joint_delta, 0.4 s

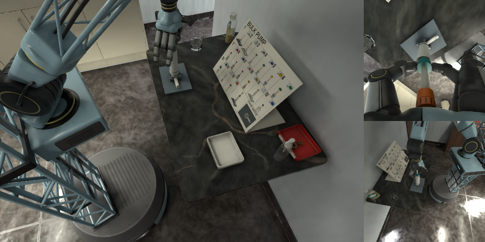R joints 36 48 69 121 -57 55 -146, 576 148 948, -2 0 -100, -84 -54 2, 27, tips 0 -26 157, 30 102 174, 0 24 159, -30 99 175. Torso joints 511. Camera 202 -561 1551, 27 48 -83, 84 -54 -4

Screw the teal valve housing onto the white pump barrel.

R457434424504566433878485t500507498i500506496m500487495r500495502 T501
